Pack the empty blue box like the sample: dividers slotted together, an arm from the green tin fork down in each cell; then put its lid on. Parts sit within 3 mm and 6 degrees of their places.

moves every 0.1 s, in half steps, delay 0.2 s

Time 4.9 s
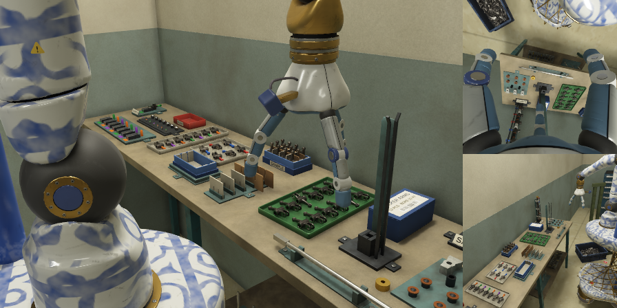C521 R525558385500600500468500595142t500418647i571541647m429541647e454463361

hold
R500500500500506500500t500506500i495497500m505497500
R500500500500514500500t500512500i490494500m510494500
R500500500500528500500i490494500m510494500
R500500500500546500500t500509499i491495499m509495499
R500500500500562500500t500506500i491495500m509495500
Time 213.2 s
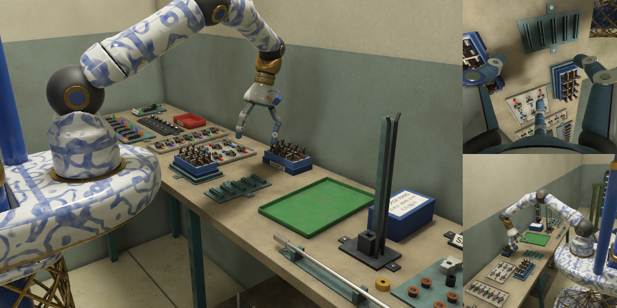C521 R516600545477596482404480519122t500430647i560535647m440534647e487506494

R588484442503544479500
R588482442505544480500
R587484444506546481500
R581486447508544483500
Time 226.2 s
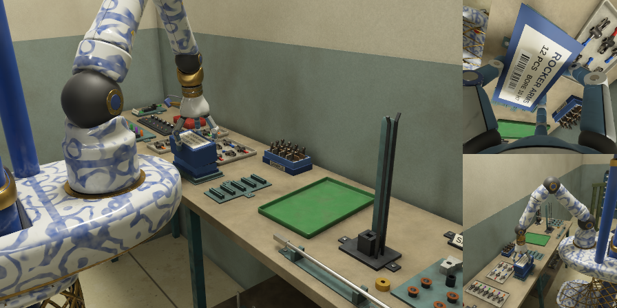C521 R470608558503599511583491555080t500437646i534522646m468524645e454484500

R502500504
R500498506t499534497i499480496
R502498507
R502500504499500501500
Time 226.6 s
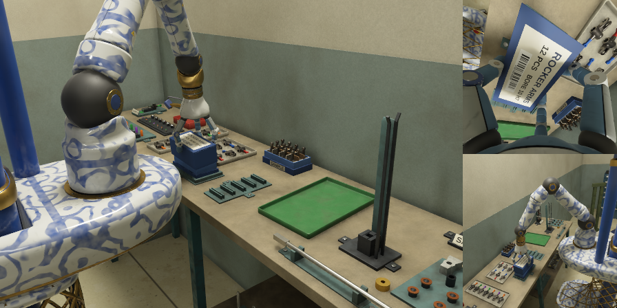C521 R470609558503599511583491555080t500437646i534522646m468524645e454485501

R502502504496500502500
R502504504494500503500
R503506506493500505500
R503510506492500506500
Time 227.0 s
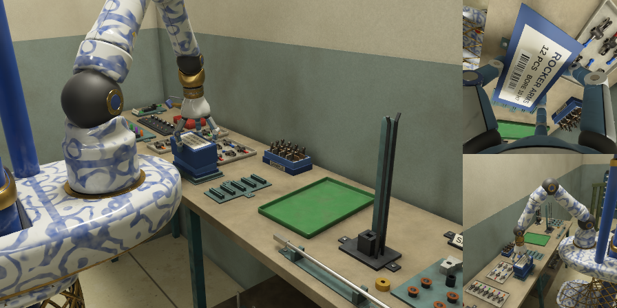C521 R471610559502600508583494556080t500436646i534522646m468524645e455486502

R503510506492500506500
hold
R499502501
hold
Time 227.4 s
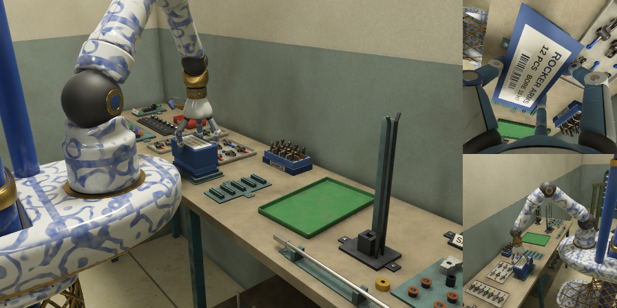C521 R471611560498600502583500556080t500436645i534522646m468524645e457489505

hold
R500508500500500500500
R500516497
R500520497
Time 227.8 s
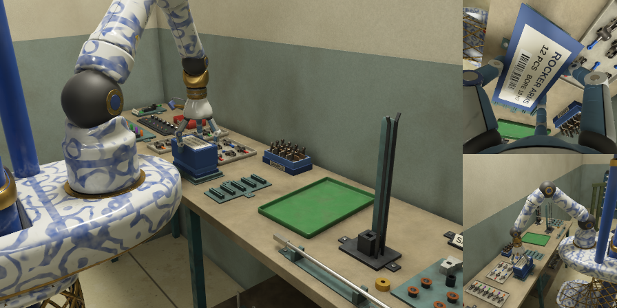C521 R471612560499600502583500556080t500436646i534522646m468524645e457490505

R499516499
R499508499
hold
hold
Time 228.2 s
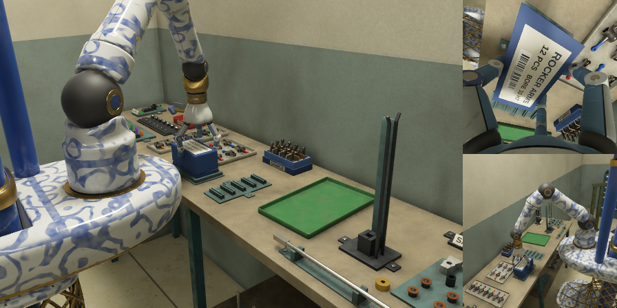C521 R471615560499600502583500556080t500436646i534522646m468524645e458491507

Rt499518500i498492499m505488498
Rt500499500i499500500m500500501
Ri501500500m499500500
Rt500499500i502500500m498500500
Rt500499500i503500500m497500500
Rt500498500i504500500m497500500
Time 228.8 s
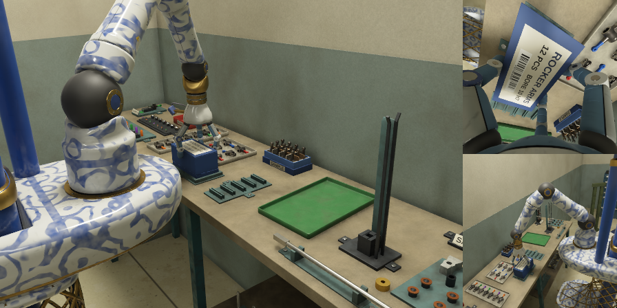C521 R471615560499600502583500556085t500433645i535525646m467526645e458491507

Rt500495500i514505500m485504500
Rt500491500i524510500m474510500
Rt500492501i526511499m469511499
Ri514507500m483506500
Rt500500501i504502500m495501500
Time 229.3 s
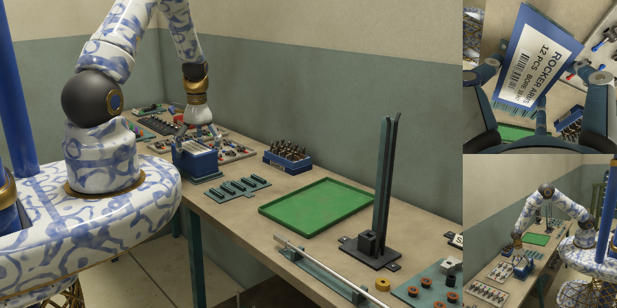C521 R471615559499600502583500556113t500426645i552531646m450532646e458491507

Rt500504501m503498501
Rt500506501
Rt500506500
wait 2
R500484500
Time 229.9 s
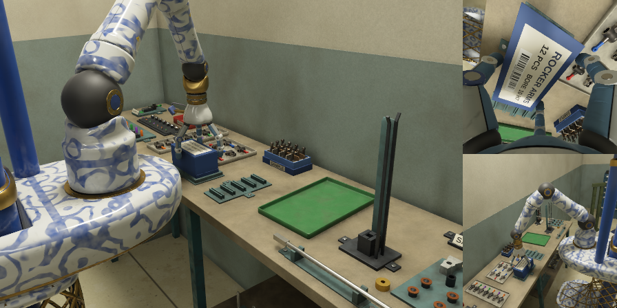C521 R471615559499600502583500556123t500431647i560535646m440534647e458491506

R500466500
R501446499
R500434500
R500428500
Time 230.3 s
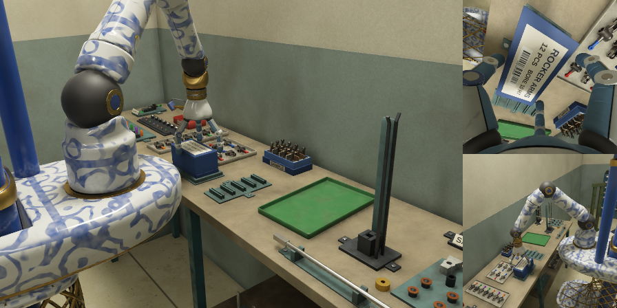C521 R471609559499600502583500556122t500431647i560535646m440534647e457488503

R500434500
R500448500
R499464501
R500480500
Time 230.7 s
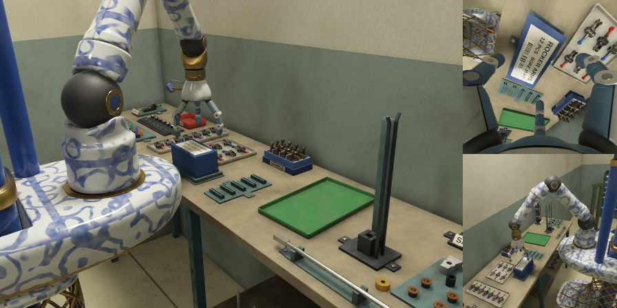C521 R471595559499600503583500556122t500431646i560535646m440534647e454482497

hold
hold
hold
R500500500
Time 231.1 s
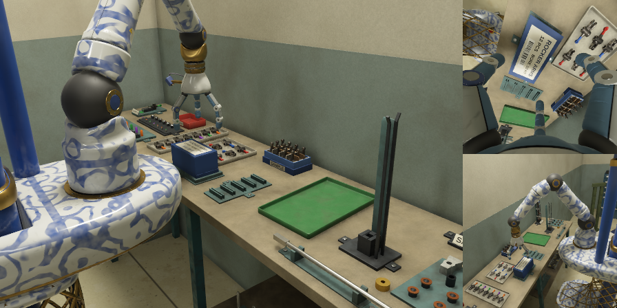C521 R471593559499600502583500556122t500431646i560535646m440534647e454481496

hold
hold
hold
hold
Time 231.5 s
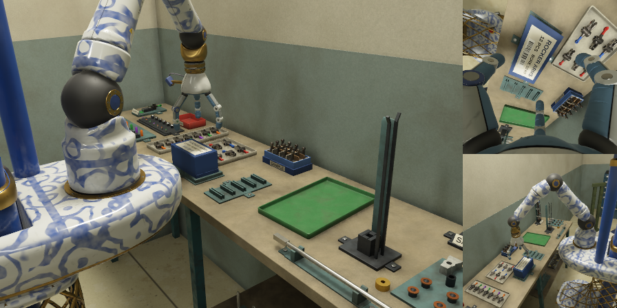C521 R471593559499600502583500556122t500431646i560535646m440534647e454481496

hold
hold
hold
hold
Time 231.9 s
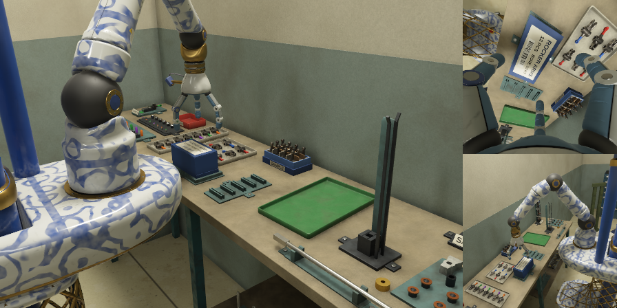C521 R471593559499600502583500556122t500431646i560535646m440534647e454481496

done
